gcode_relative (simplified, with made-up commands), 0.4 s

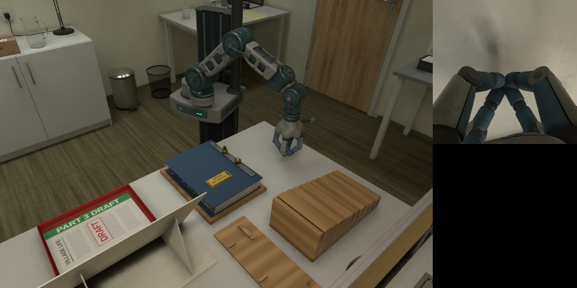R 234 557 805, 0 0 -100, 100 4 0, 7, tips 0 -12 156, 13 0 157, 0 14 157, -13 0 157. Base. Camera 1258 832 1597, -69 -41 -59, -51 86 -1

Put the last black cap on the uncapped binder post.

G91 G1 X65.9 Y-49.4 Z39.0 A0.0 B0.0 C0.0 S0.0
